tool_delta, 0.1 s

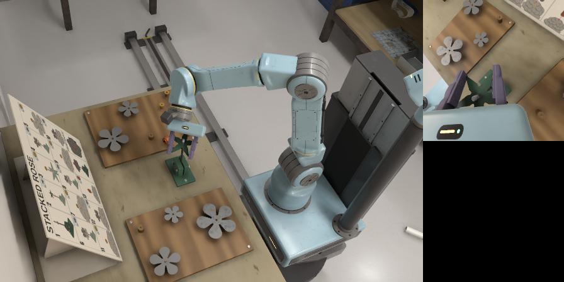R 8 1041 760, -15 64 -75, -98 1 21, 49. Camera 1166, 9 79 61, 99 -11 0

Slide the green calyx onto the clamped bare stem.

R501500501500500500490
